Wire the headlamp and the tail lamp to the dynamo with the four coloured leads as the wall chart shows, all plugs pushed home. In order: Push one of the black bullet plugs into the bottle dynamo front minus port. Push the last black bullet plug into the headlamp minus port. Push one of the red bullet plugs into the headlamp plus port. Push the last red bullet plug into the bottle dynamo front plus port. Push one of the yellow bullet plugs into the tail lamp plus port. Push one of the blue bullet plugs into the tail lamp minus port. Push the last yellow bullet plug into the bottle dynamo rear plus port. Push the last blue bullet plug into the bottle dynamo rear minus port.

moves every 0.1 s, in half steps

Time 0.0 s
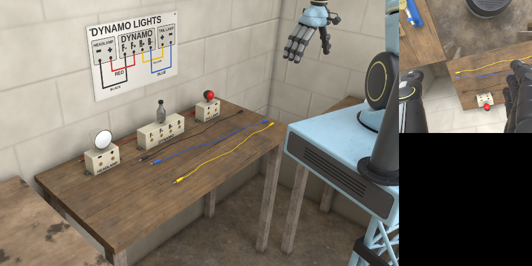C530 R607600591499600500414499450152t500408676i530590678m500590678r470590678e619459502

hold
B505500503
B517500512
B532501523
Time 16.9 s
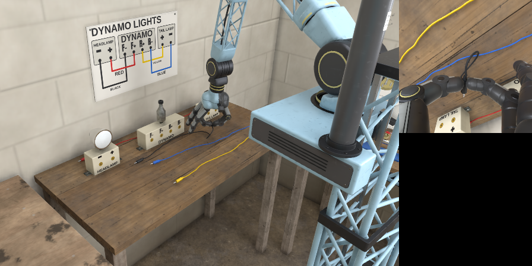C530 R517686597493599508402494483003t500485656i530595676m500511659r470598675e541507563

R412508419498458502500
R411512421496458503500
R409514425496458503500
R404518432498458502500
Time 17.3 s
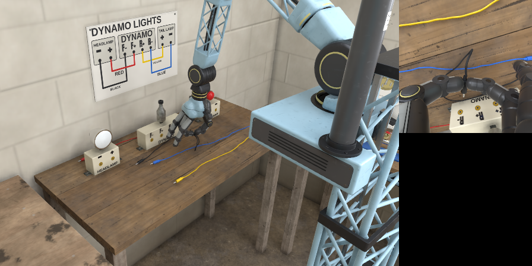C530 R495688577490599503414493449003t500485656i530595676m500511659r470598675e530509557

R399524439498458502500e439530468
R403532452498464500500e442540475
R411536470498472500500
R438534488500484502500
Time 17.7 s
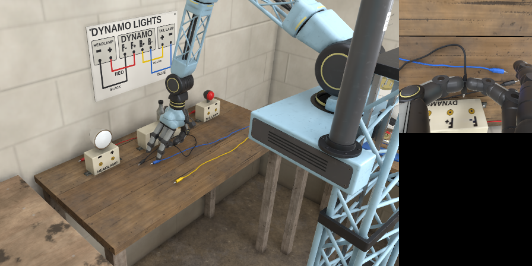C530 R474695567489599499431492428003t500485656i530595676m500511659r470598675e517517552

R466528501
R486514504
hold
hold
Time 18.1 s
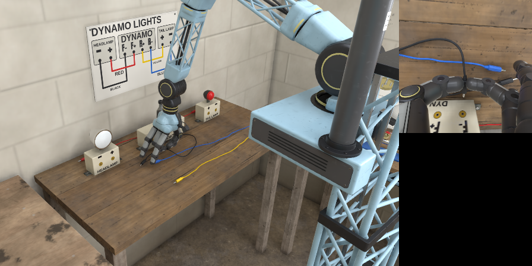C530 R470698567489599499433492427003t500485656i530595676m500511659r470598675e515521552

hold
hold
hold
R480500517
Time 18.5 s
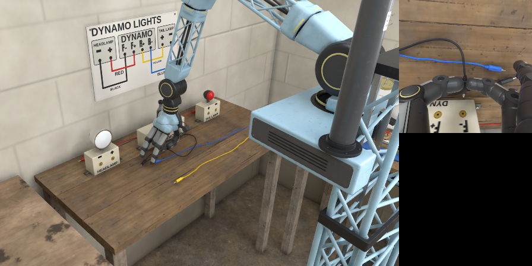C530 R470698567488599499433491427003t500485656i530595676m500511659r470598675e515521552

R460502534500498500500
R459502538
R468502531
R476498519
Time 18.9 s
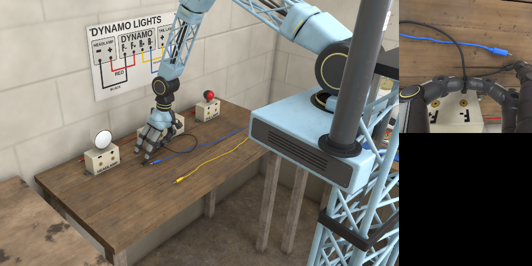C530 R462699574489599499433491426003t500485656i530595676m500511659r470598675e514525554

R483498512
R489500510
R491498509
R489498512
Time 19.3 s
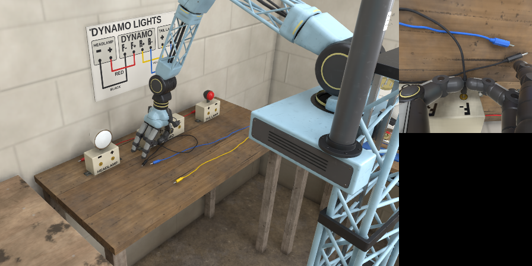C530 R459698576488599499433491426003t500485656i530595676m500511659r470598675e514527554

R487500512
R484500514
R482498517
R480498519
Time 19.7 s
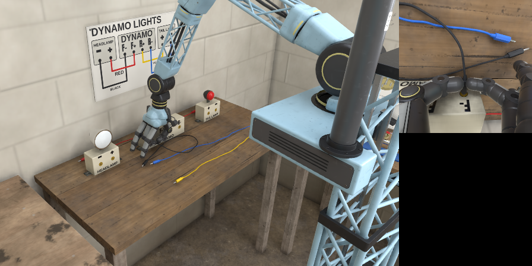C530 R458698577489599499433491426003t500485656i530595676m500511659r470598675e514528555

R482500519
R484500516
hold
R489500510
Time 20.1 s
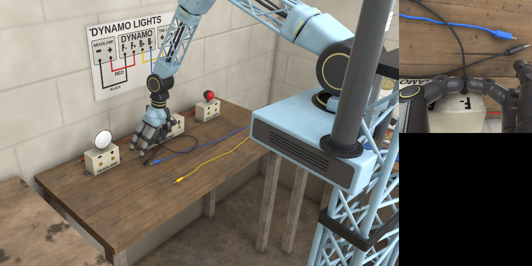C530 R457698578489599499433491426003t500485656i530595676m500511659r470598675e514528555

R495500505
hold
hold
hold
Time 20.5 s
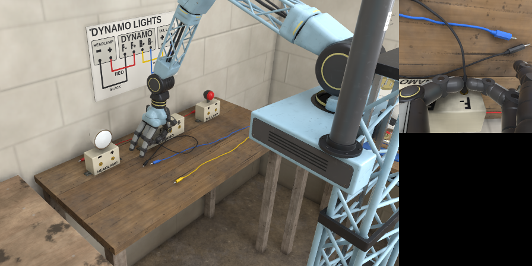C530 R457698578488599499433491426003t500485656i530595676m500511659r470598675e514528555

hold
hold
hold
hold
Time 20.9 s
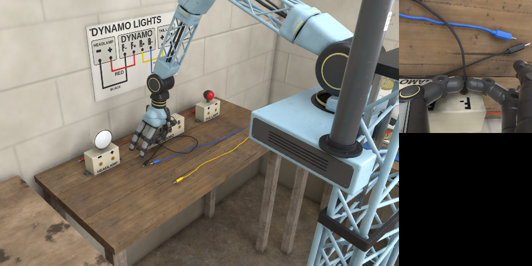C530 R457698578488599499433491426003t500485656i530595676m500511659r470598675e514528555

hold
hold
hold
hold
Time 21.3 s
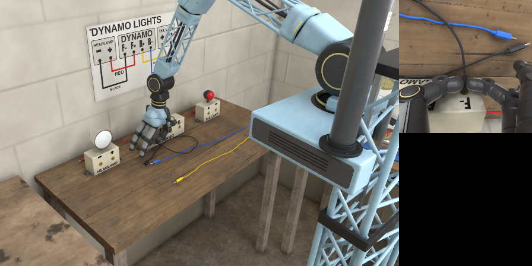C530 R457698578488599499433491426003t500485656i530595676m500511659r470598675e514528555

hold
hold
hold
hold
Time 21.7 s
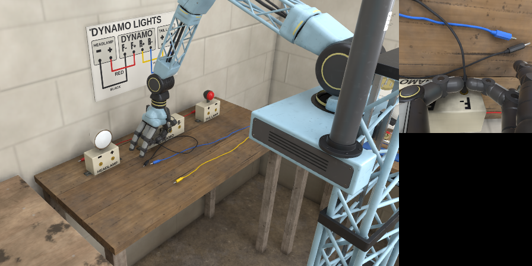C530 R457698578488599499433491426003t500485656i530595676m500511659r470598675e514528555

hold
hold
R497500504t500510495m500483490
Rt500502499m500496499
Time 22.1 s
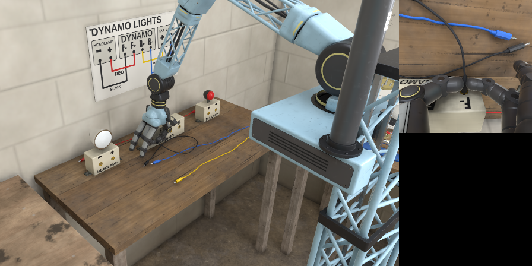C530 R457698578488599499433491426003t500485656i530595676m500511659r470598675e514528555

R498500502t500499500m500499500
R498500502m500501500
R500500502t500499500
R502494500t500499500
